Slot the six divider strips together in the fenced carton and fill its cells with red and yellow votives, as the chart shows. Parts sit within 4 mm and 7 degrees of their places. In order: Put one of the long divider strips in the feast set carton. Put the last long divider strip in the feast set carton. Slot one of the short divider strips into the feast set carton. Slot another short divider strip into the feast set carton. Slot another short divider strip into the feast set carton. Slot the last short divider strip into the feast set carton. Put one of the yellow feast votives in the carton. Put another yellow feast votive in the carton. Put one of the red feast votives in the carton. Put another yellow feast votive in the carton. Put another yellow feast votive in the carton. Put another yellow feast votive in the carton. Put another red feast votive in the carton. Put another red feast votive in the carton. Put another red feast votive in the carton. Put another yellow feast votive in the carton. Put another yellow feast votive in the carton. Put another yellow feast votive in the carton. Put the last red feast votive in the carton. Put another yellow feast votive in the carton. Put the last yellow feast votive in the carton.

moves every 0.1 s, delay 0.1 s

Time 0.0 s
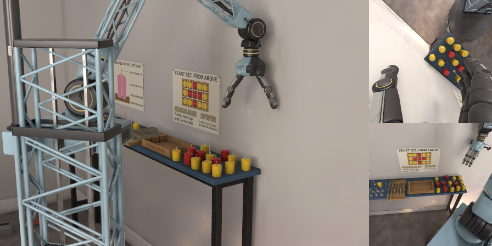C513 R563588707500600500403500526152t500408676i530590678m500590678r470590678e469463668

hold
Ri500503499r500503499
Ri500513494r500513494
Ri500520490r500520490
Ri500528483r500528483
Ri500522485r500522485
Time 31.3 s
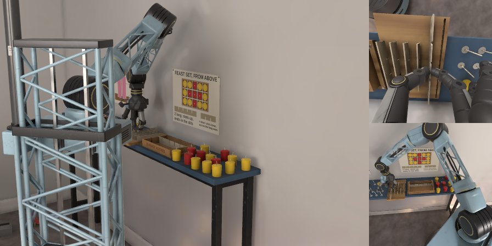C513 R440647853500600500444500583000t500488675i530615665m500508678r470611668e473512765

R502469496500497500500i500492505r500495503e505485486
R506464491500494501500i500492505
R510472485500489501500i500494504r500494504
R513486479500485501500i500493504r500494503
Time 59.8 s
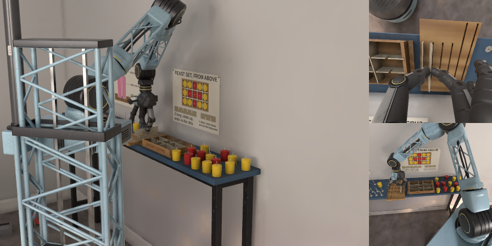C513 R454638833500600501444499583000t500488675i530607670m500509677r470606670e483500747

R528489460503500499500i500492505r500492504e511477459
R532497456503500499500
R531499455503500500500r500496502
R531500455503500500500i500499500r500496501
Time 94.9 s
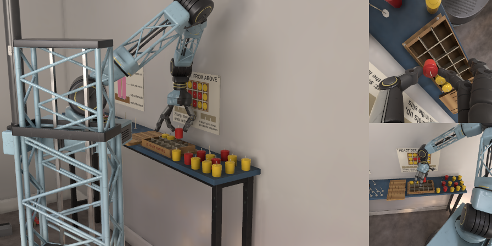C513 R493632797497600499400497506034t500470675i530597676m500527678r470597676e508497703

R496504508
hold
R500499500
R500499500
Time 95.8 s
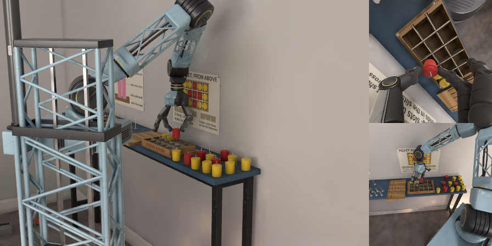C513 R491633802497600500400497506033t500470675i530595676m500527678r470596676e508499708

R499516502
R499518500
R500516499
R500512500t500506499m500491498r500499500
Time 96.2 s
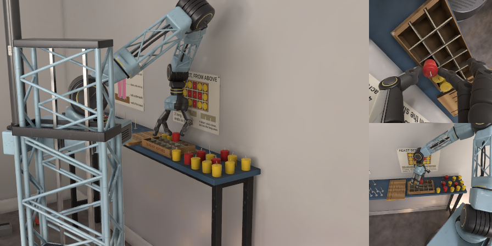C513 R490640802497600500400497506033t500470675i530595676m500527678r470596676e510503711

R500507500t500502499m500497499
R500504500t500499500m500501500r500501500
Rr500501500
Rt500499500
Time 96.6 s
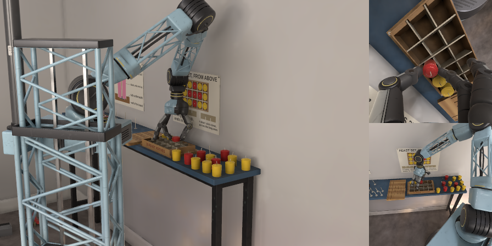C513 R491643803497600500400497506035t500469676i530595676m500528678r470595676e510504713

Rt500498500m500501500
Rt500497500
hold
Ri500504498m500501500r500503498
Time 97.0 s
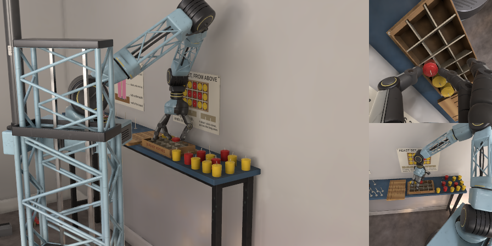C513 R491643802497600500400497506038t500468675i530595676m500529678r470596676e510504713

R500498499i500515492m500502500r500516491
R500491497i500517491r500520488e500496493
R500484491t500499500i500516490m500502500r500516490e498491486
R501482476t500498500i500514490m500503500r500514490e496483474
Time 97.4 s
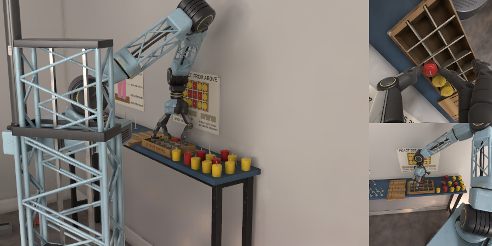C513 R490641802497600500400497506042t500466676i530609668m500531678r470612667e510502710

R501484461i500512491r500510492e494478464
R501489451t500498500r500507494e493478460
R501495448i500505496e493480459
R502498448r500504496e492482460
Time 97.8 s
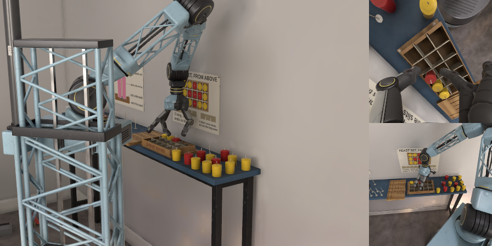C513 R491635784498600501400498506046t500464676i530623659m500534678r470621660e507493693

R502499447e491484460
R501500449i500501499e490485461
R501501453r500503497e490487465
R501500464
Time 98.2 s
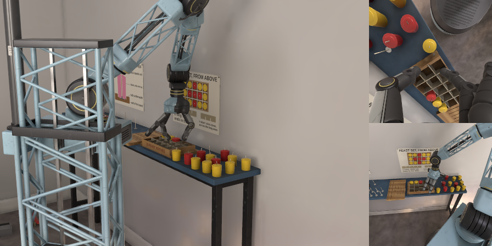C513 R492635762498600501400498505047t500464676i530624657m500534678r470621660e502486677

R501500477
R500500489
R500500497r500503497
hold
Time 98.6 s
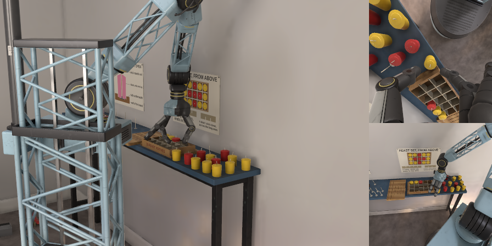C513 R492635753498600500400498505047t500464676i530625657m500534678r470620661e500484672

hold
Rr500503497
hold
Rr500503497
Rr500503497
R500502500r500503497
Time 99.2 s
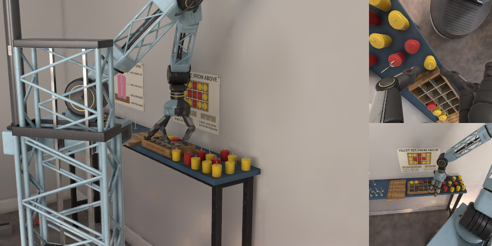C513 R492635753498600500400498505047t500464676i530625657m500534678r470617663e500484672

R500509500
R500517500
R500520500
R500520500t500501500m500498500r500509492
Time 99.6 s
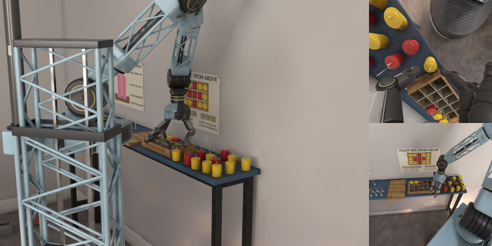C513 R492641753497600500400497505047t500464676i530625657m500534678r470616665e503487676

R500515500t500504500m500495500
R500509500m500495500e507507502
R500504499t500504500m500495500e504504499
Rt500504500m500496500e501501499
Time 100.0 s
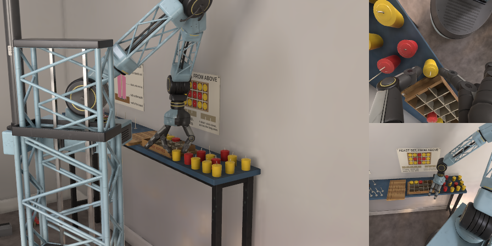C513 R492646753497600500400497506038t500467675i530625657m500529678r470620661e506490678

Rt500504501
Rt500500501
Rt500502499i500498502m500494498r500503497
Rt500505498i500493506m500489497r500499500
R500499500t500507497i500493506m500487496r500495504
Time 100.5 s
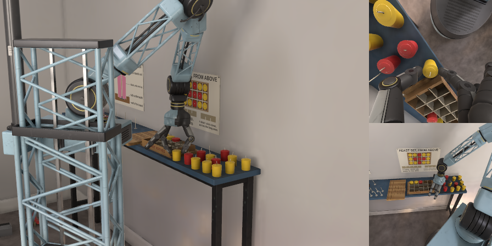C513 R492646753497600500400497505036t500468676i530624657m500528678r470620661e506490678

R500492500i500492506m500489497r500494505
R500483502t500508498i500492506m500488497r500495503
R500473509i500492506r500497502
R502470520i500492505r500497502
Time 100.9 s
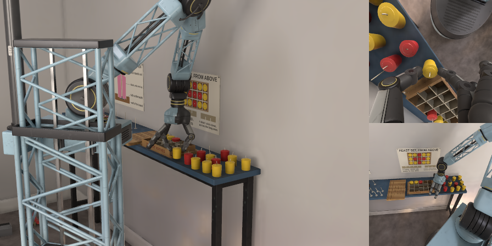C513 R492642754498600500400498506034t500469675i530615665m500526678r470611668e504488677

R505479533i500492505r500494504
R506492545i500492505r500495503e513513524
R507499551i500492505
R506500550i500492504r500498501
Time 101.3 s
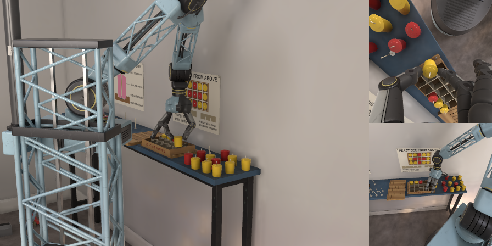C513 R494633770497600500400497505034t500469675i530604672m500526678r470605672e506490685

R505499547i500495502r500497501
R505500543e509516529
R505500533i500496501r500496502
R503500521r500495502
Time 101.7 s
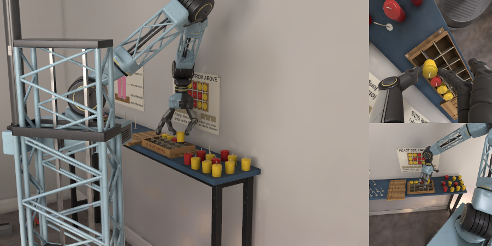C513 R496633787497600499400497506034t500469675i530598675m500526678r470602673e509495696

R501499510
Rr500496502
R500500500501500500500r500497501
hold
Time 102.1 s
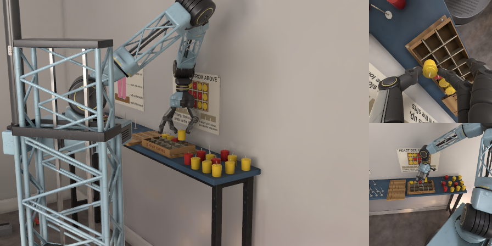C513 R497633793497600500400497506034t500469675i530594676m500526678r470597675e509498700

hold
hold
R500505499
R499511499
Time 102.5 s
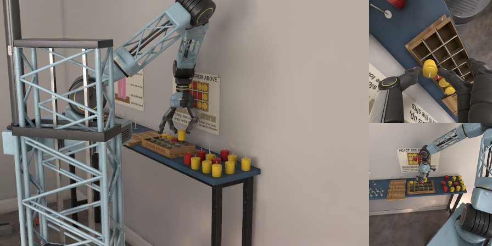C513 R497634793497600500400497506034t500469675i530594676m500526678r470594676e509498699

R499516500
R499517500
R500515500
R500512500t500506499m500491498
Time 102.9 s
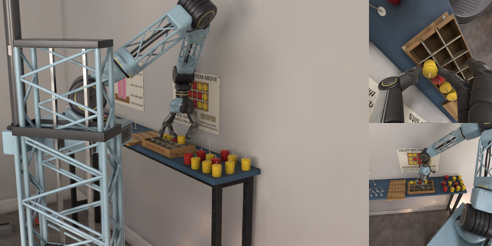C513 R497641793497600500400497506034t500469675i530594676m500526678r470594676e511500702

R500507500t500502499m500497499
R500504500t500499500m500501500
hold
Rt500499500
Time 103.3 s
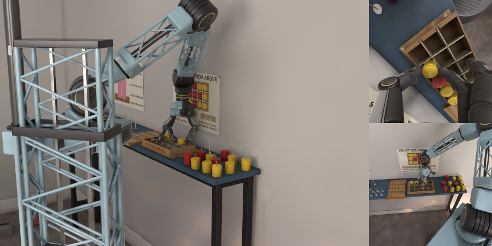C513 R497643793497600500400497506037t500468675i530594676m500528679r470594676e512502704

Rt500498500m500500499
Rt500497500i500504498m500502499r500504498
Rt500496500
Rm500502500
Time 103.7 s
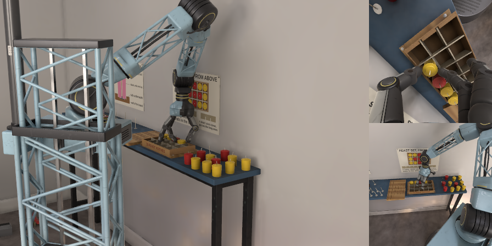C513 R497643793497600500400497506039t500467675i530596675m500529678r470596675e512502704

R500499499e502502497
R501492497t500500501i500511494m500502500r500512494e500497493
R502485492t500498500i500515492m500504500r500515491e496490487
R504481478t500499500i500520488r500516490e494484475
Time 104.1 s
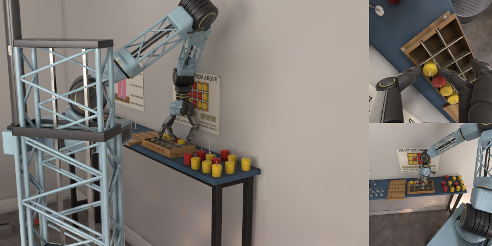C513 R497641792497600500400497506043t500465676i530603672m500531678r470604672e512502702

R507483463i500513492r500514490e493482463
R511488454i500511492r500510493e493482458
R511494451i500507494r500508494e493485458
R511499449r500505496e493487458
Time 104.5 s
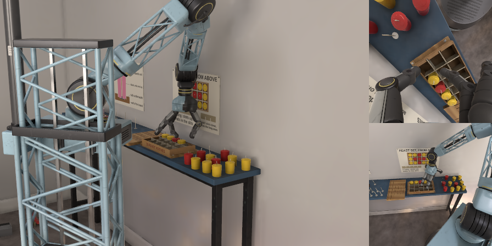C513 R501635773498600501400497505047t500464676i530622659m500534678r470622660e508492684

R511500449e492489459
R511500449e490490459
R511500450i500501499r500501499e488491460
R510500450e487492460
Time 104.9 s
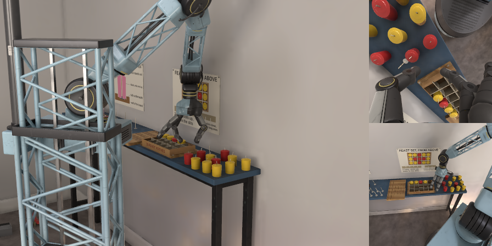C513 R506635751498600501400498505047t500464676i530624657m500534678r470624657e503488665

R511500450e486492461
R511500451e486493462
R510500456e486495466
R507500466
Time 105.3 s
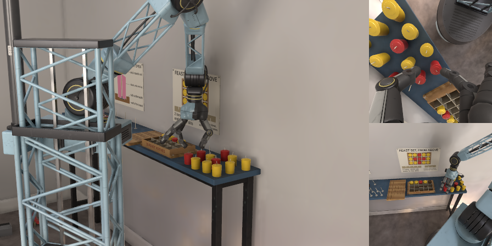C513 R510635732498600501400498505047t500464676i530625657m500534678r470625657e499485652

R504500478
R502500490
hold
R500500500
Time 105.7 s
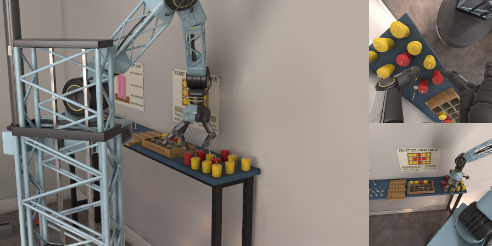C513 R512635724498600501400498505047t500464676i530625657m500534678r470625657e495484644

hold
hold
hold
R501509500
R501517499
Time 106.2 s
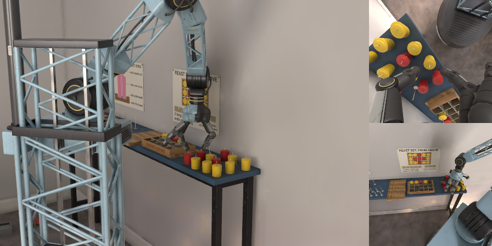C513 R512635724498600500400498505047t500464676i530625657m500534678r470625657e495484645

R501521499
R500519499t500501500m500499500
R499515500t500504500m500495500e512510505
R500510500
